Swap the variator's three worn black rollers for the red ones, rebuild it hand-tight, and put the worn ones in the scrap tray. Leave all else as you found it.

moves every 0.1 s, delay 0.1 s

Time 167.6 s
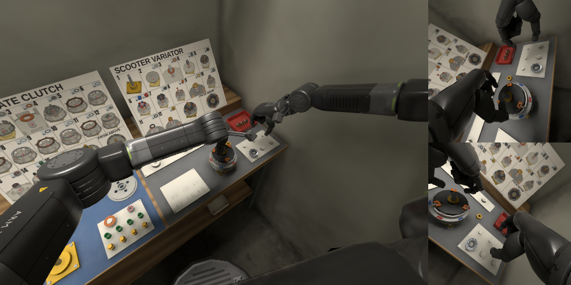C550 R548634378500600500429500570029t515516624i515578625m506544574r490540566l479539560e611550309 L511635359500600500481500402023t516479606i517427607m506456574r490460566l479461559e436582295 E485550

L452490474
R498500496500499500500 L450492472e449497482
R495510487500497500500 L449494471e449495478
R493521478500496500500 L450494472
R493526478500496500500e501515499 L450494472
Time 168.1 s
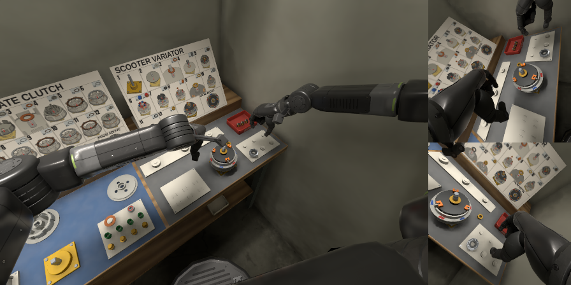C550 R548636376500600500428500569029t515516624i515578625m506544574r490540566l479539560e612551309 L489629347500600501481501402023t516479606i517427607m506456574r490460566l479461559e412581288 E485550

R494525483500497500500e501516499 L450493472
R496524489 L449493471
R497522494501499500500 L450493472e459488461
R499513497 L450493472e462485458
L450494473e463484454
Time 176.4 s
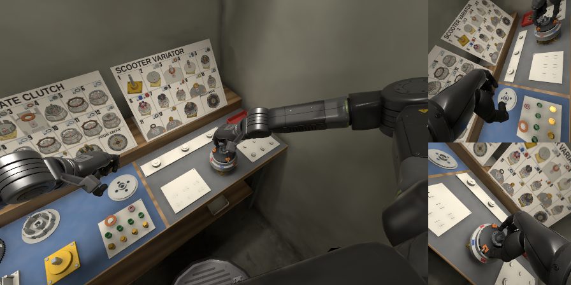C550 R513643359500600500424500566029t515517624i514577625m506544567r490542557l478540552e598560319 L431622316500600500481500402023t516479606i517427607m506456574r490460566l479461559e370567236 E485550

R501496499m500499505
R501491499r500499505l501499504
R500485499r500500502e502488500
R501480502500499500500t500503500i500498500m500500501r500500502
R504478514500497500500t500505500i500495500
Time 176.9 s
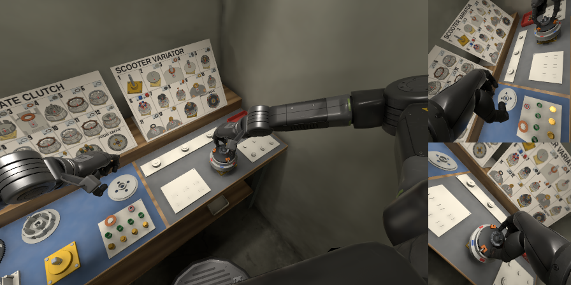C550 R513640359500600500424500566029t515516624i515578625m506544574r490540565l478539559e599557319 L431622316500600500481500402023t516479606i517427607m506456574r490460566l479461559e370567236 E485550

R508479528500494500500
R511487540500491500500t500501500i500499500
R513497546500490500500t500505500i501495500m500500499r500500499
R512510543500491500500t500499500i501500500m500500501r500501500
R510520535500492500500t500504499i500494499m500500499r500500499
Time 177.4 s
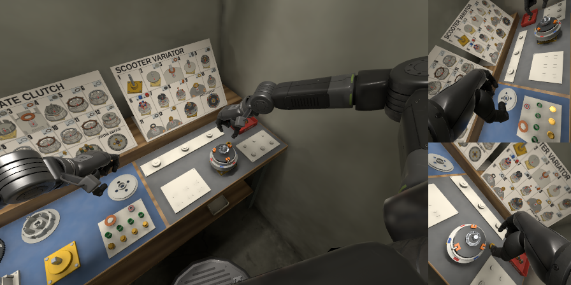C550 R517632374500600500418500557023t515520624i515574625m506544574r490540566l478539559e596551321 L431621316500600500481500402023t516479606i517427607m506456574r490460566l479461559e370567237 E485550

R507529521t500499500i499500500m500500501r500500501
R504534509501497500500
R502537502t500499501i500502501
R500536500
R500524499
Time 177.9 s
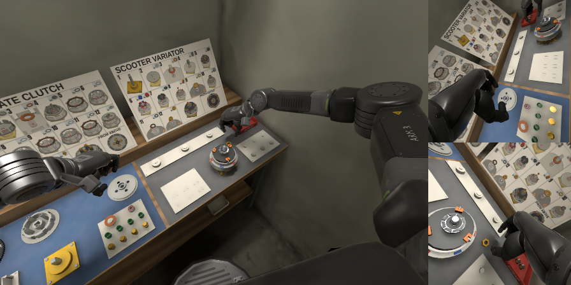C550 R520647385500600500413500550021t515521624i515572625m506543574r490540566l479539559e590566323 L431621316500600500481500402023t516479606i517427607m506456574r490460566l479461559e370567236 E485550

R500510499
hold
hold
R501508498500501500500e497503500
R501516498e494508500
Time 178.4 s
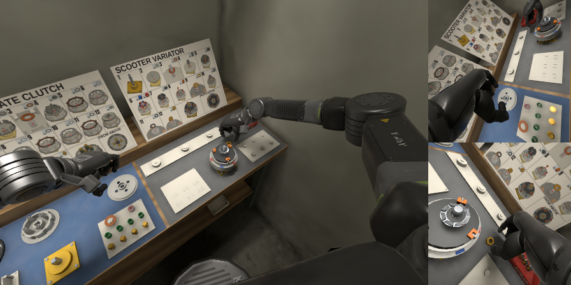C550 R520654385500600500413500550021t515522625i515573626m506543575r490540567l479539559e588570323 L431621316500600500481500402023t516479606i517427607m506456574r490460566l479461559e370567236 E485550

R500518498e493511500
R500513499e495510500
R501511499e496509499
R501509499e496508499
R500506499e497506499
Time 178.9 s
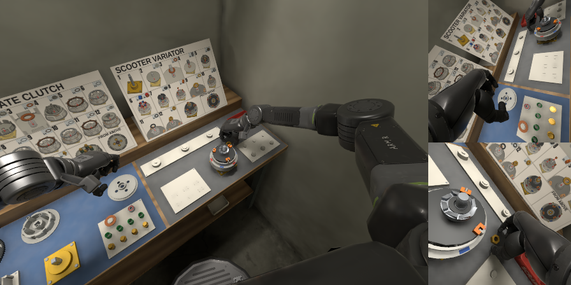C550 R520662384500600500414500550021t515522625i515573626m506543575r490540567l479539559e585575323 L431622316500600500481500402023t516479606i517427607m506456574r490460566l479461559e370567236 E485550

Rt500504500i500496500e498503500
Rt500506500i500494500
Rt500506500i500494500
Rt500505500i500493500
Rt500505500i500493500
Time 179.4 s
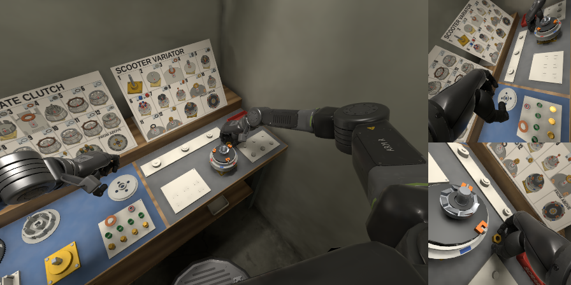C550 R520664385500600500414500550014t515527625i515568626m506543575r490540567l479539559e585576322 L431622316500600500481500402023t516479606i517427607m506456574r490460566l479461559e370567236 E485550

Rt500505500i501493500
R501500499t500505500i501492500
Rt500504499i501493498m500500499r500500499
Rt500509497i501488496m500500497r500500497l500500498
Rt501515495i502484494l501500497
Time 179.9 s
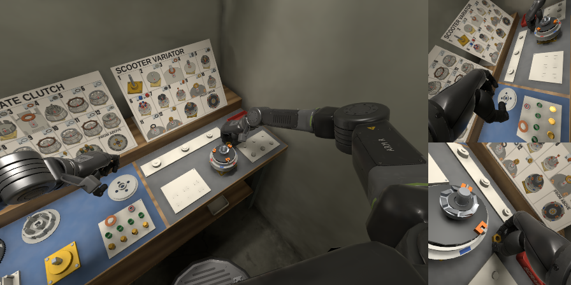C550 R520663385500600500414500551008t515530625i515563627m506543575r490540566l479539559e585576322 L431622316500600500481500402023t516479606i517427607m506456574r490460566l479461559e370567236 E485550

Rm500500497r500500497
Rt502517495i503484495m500500497r500500497l501501497
Rm500500497r500500497
Rt502516496m500500497r500500497l501501498
Rm500500497r500500497l500500498
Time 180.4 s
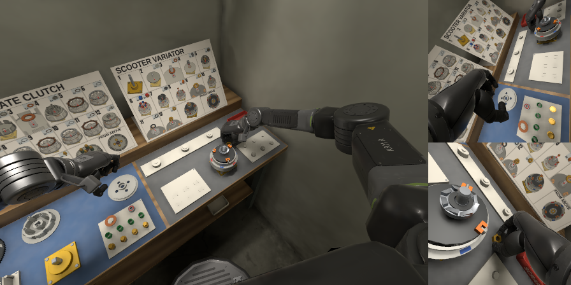C550 R520664385500600500414500551007t515531624i516562626m506544570r490540562l479540555e585576322 L431622316500600500481500402023t516479606i517427607m506456574r490460566l479461559e370567236 E485550

hold
R500499498m500500497r500501497l500500498
R500494498
R500488499t502515495m500500497l500501498
R500479500
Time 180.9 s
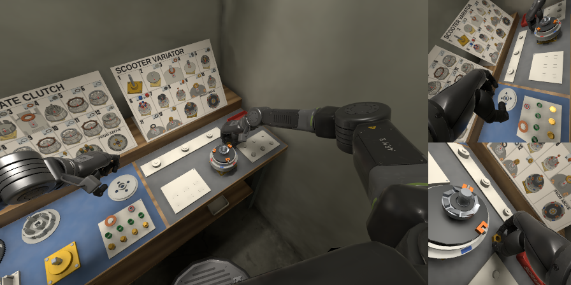C550 R520663384500600500414500550007t515531625i516562626m507544565r490541558l479540552e585576322 L431622316500600500481500402023t516479606i517427607m506456574r490460566l479461559e370567236 E485550

R500471500m500501498r500501499l500501499
R501460500e511473502
R500450499e513467501
R500445498500498500500r500501499l500501500e513467499
R499446495499493500500e512475497
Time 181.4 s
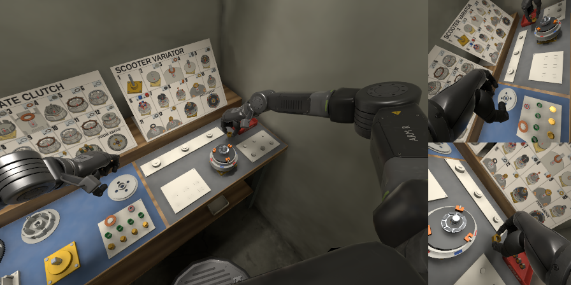C550 R520644384500600501414500550008t516531625i516562626m507545563r490542557l478541551e590564323 L431622316500600500481500402023t516479606i517427607m506456574r490460566l479461559e370567236 E485550

R498457490499483500500e508489497
R496472484499473500500e502501499
R495485481500466501500e496508501
R494495479500464501500e490511504
R494499479500463500500e485511506
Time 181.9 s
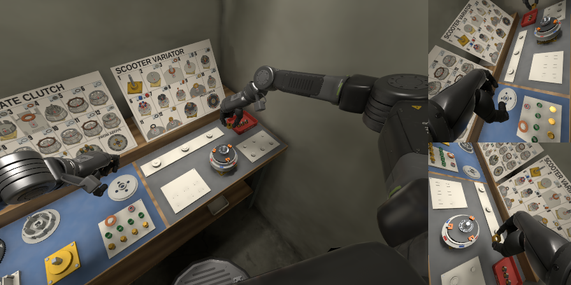C550 R519629378500600500401500512008t516531624i516562626m507545563r490542556l478542551e593560322 L431622316500600500481500402023t516479606i517427607m506456574r490460566l479461559e370567236 E485550

R494499479500463500500e481508508
R494499479499463500500e478506508
R495499479499464500500e477504508
R495499479500463500500e476503508
R495499479500463500500e474503508
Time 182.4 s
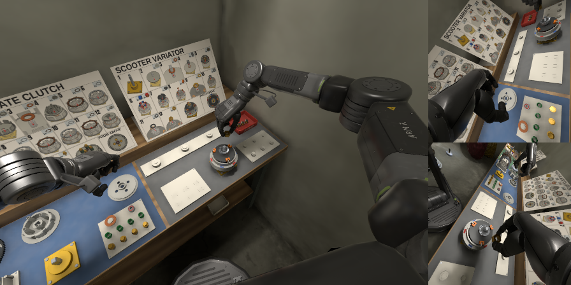C550 R516628367500600500414500449008t516531624i516562626m507545563r490542556l478542551e584563326 L431622316500600500481500402023t516479606i517427607m506456574r490460566l479461559e370567236 E485550

R494499479500464499500e474501507
R495499480500466499500e476499506
R497499487500478499500
hold
R501499499
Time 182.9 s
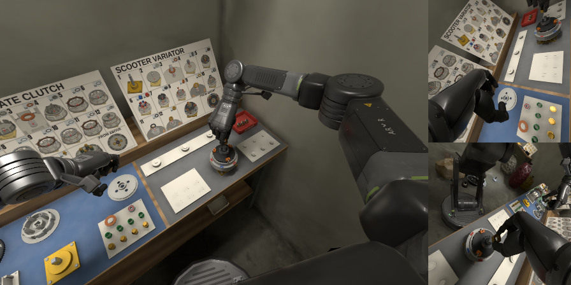C550 R513628359500600500451500413008t516531624i516562626m507545563r490542556l478542551e574563329 L431622316500600500481500402023t516479606i517427607m506456574r490460566l479461559e370567236 E485550

hold
hold
hold
R500507499
R500514499
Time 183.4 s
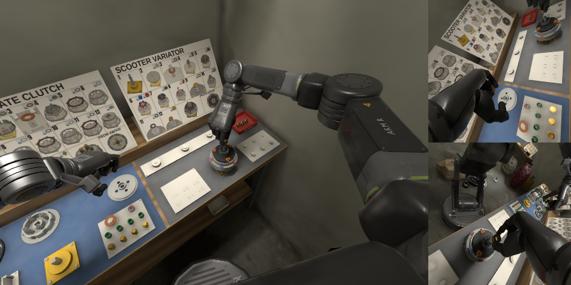C550 R513628359500600500450500413008t516531624i516562626m507545563r490542556l478542551e573563329 L431622316500600500481500402023t516479606i517427607m506456574r490460566l479461559e370567236 E485550

R500515499
R501510499 L501499499
R501506499
R501505499
R500505499
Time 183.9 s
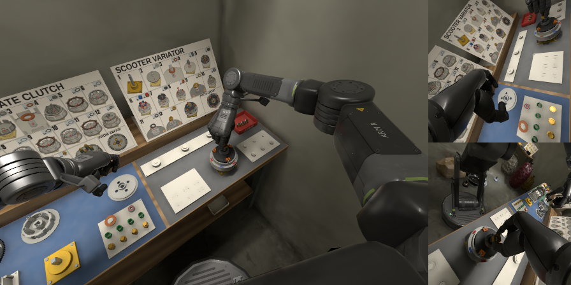C550 R513634359500600500450500413008t516531624i516562626m507545563r490542556l478542551e572566328 L431622316500600500481500402023t516479606i517427607m506456574r490460566l479461559e370567236 E485550

R500505499
R500505499
R501504499500501501500
R500502499500507501500
R500500499500515500500
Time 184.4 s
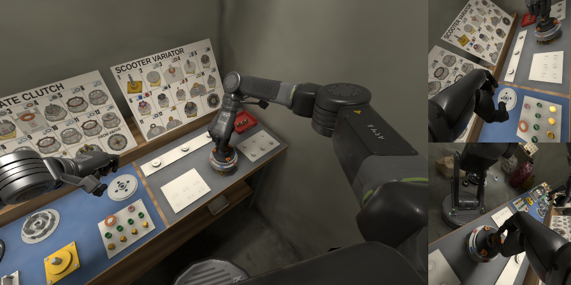C550 R513637359500600500449500414008t516530625i516562626m507545563r490542556l478542551e571568328 L431622316500600500481500402023t516479606i517427607m506456574r490460566l479461559e370567236 E485550

R500500499500519500500e518498496
R501500499500520500500
R500500500500520500500
R500500500500520500500t503516495r499501500
R500500499500519501500
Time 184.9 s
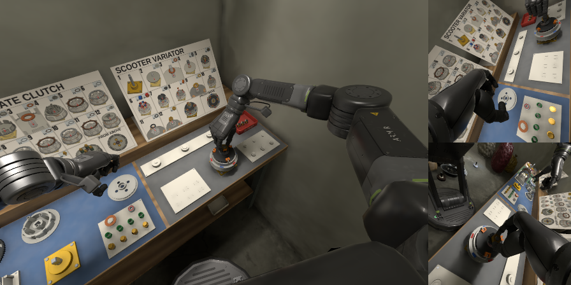C550 R513637359501600500424500435008t516530625i516561626m507545563r490542556l478542551e580568326 L431622316500600500481500402023t516479606i517427607m506456574r490460566l479461559e370567236 E485550

R501500499500520501500e519497494
R501500499500520500500
R501500499501519500500
R500500499501519500500
R501500499500520500500
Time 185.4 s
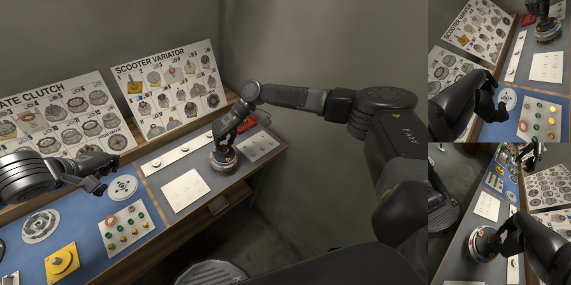C550 R513637359500600500406500465008t517530625i516561626m507545563r490543556l478542551e589567323 L431622316500600500481500402023t516479606i517427607m506456574r490460566l479461559e370567236 E485550

R501500499500520501500
R501500499500520501500e513492495
R501500499500519500500
R501501499500519499500
R501501499500520499500
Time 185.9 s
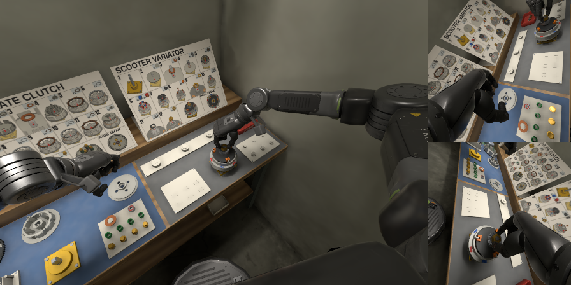C550 R513637360500600500400500499008t517530624i516561626m507545563r490543556l478542551e596563320 L431622316500600500481500402023t516479606i517427607m506456574r490460566l479461559e370567236 E485550

R501500499500519500500
R501500499500512500500
Rt501512497i501489497
Rt500504499i500496499
Rt500499500i500501500
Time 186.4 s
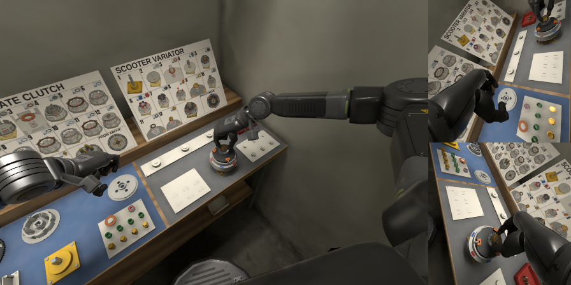C550 R513637360500600500402500520009t516529625i516562626m507545563r490543556l478542551e598560319 L431622316500600500481500402023t516479606i517427607m506456574r490460566l479461559e370567236 E485550

Ri500501500
Rt501498500i500502500
Rt501498500i500502500
Rt500494500i500507500m500500502r500499501l500499501
Ri499509499m500501504r500500503l500500503
Rt499497500i499506499m500500506r500498506l500499504
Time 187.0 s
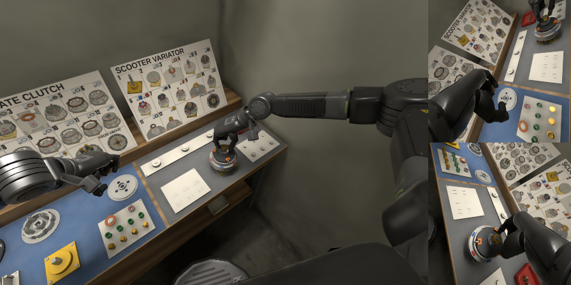C550 R513638359500600500402500520016t516525625i516567626m507545564r490542557l478542551e598560319 L431622316500600500481500402023t516479606i517427607m506456574r490460566l479461559e370567236 E485550

Rt499500500i499501500m500500506r500499504l501498506
Ri500499500m500499505r501497504
R498498499m500499504r501498503l501499502
R495498498m500499504r500499503l500500502
R490498494m500500502
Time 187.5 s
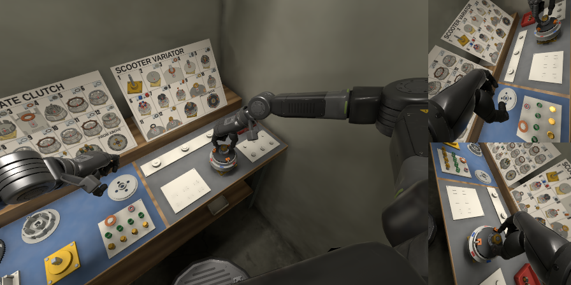C550 R513638359500600500402500520018t515523625i515570625m507544572r491539563l478540558e598560320 L431622316500600500481500402023t516479606i517427607m506456574r490460566l479461559e370567236 E485550

R485499489m500500502e492495505
R481499492r500501502e488494507
R480499498t501505499l501499501
R484498509t500507499
R491498516t498507499
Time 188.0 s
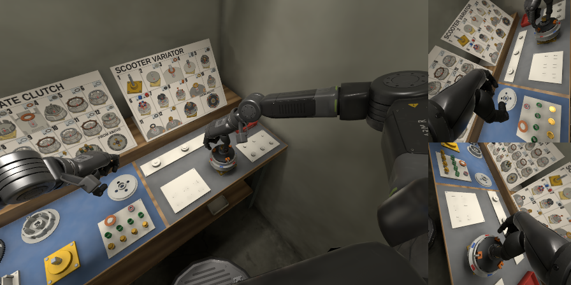C550 R505638357501600499402501520022t517520625i515570625m507544575r490540566l478539560e593558323 L431621316500600500481500402023t516479606i517427607m506456574r490460566l479461559e369567237 E485550

R501499520501500501500t497506499
R511500518t495502499
R518500508t498499500
R520499499t499496501
R515498488t500495501
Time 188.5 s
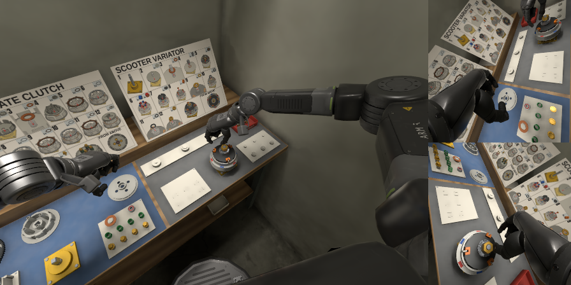C550 R508638364500600500402500520014t514528623i515570625m507544575r490540566l479539560e592561322 L431622316500600500481500402023t516479606i517427607m506456574r490460566l479461559e370567236 E485550

R509500482t502494501
R499500480t504494501
R490499481t507497501e496493503
R483498489t507501501
R480498498t505505500
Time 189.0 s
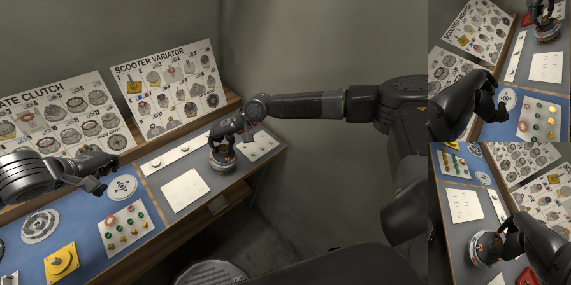C550 R509638357500600500402500520024t514517625i515570625m507544575r490540566l479539560e596559321 L431621316500600500481500402023t516479606i517427607m506456574r490460566l479461559e369567236 E485550

R483499509t502506499
R491499516t500505499
R502499519t497504499
R511499517t493503500
R518500508t493499500
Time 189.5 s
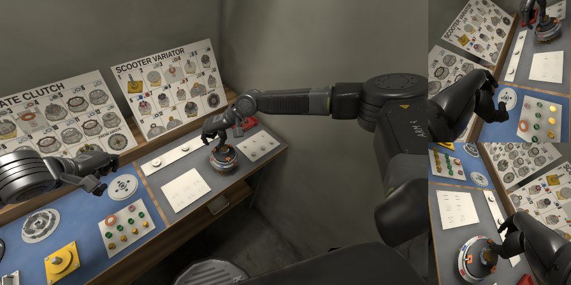C550 R504637363500600500402500520015t519527624i515570625m507544575r490540566l479539560e591560324 L431621316500600500481500402023t516479606i517427607m506456574r490460566l479461559e370567236 E485550

R520500499t495497501
R517500488t497494501
R511500482t500492501
R500500479t503492501e505493498
R490500480t506494501
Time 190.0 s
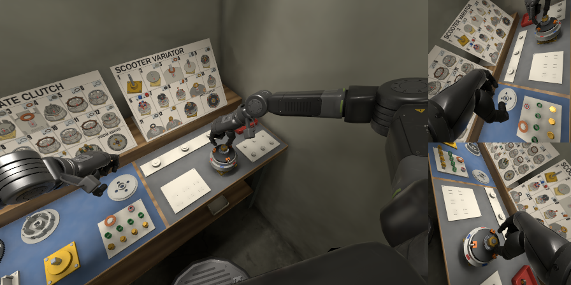C550 R511637360500600501402500520018t508523624i515570625m507544575r490540566l479539560e596560320 L431621316500600500481500402023t516479606i517427607m506456574r490460566l479461559e369566236 E485550

R483499488t508499501
R480499497t507504500
R483498508t505507500
R490498516t501510499
R500498519t498510499
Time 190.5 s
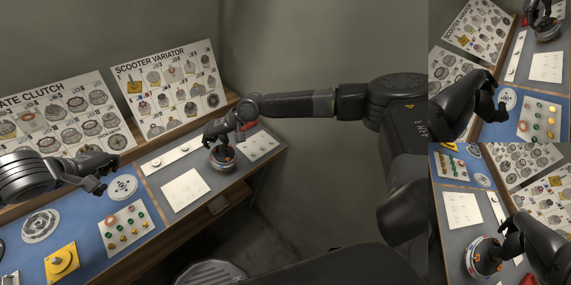C550 R504638359500600500402500520024t521518625i515570625m507544575r490540566l479539560e592559323 L431622316500600500481500402023t516479606i517427607m506456574r490460566l479461559e370567237 E485550

R510499518t493507499
R518500509t492502500
R520500499t494498500
R516499488t496495501e513495494
R511500482t499492501
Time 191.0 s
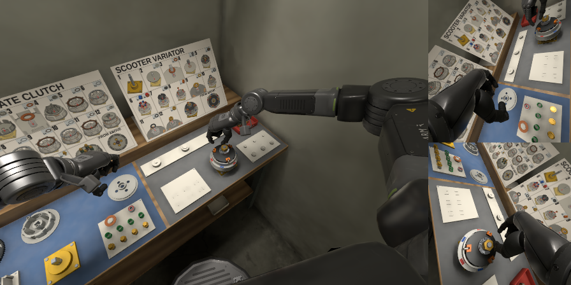C550 R509637364500600500402500520010t513532623i515570625m507544575r490540566l479539560e593561322 L431622316500600500481500402023t516479606i517427607m506456574r490460566l479461559e370567236 E485550

R500500479t502490502
R491501480t506492502
R483501487t510497501
R479499497t509503500
R482498508t506507499
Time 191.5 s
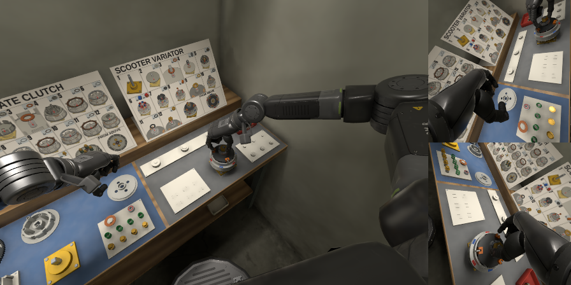C550 R507638357500600500402500520027t514515625i515570625m507544575r490540566l479539560e595559321 L431622316500600500481500402023t516479606i517427607m506456574r490460566l479461559e369567236 E485550

R489498515t502510499
R500499518t498510499
R510499518t494508499
R517499510t491502500
R520500501t492498501
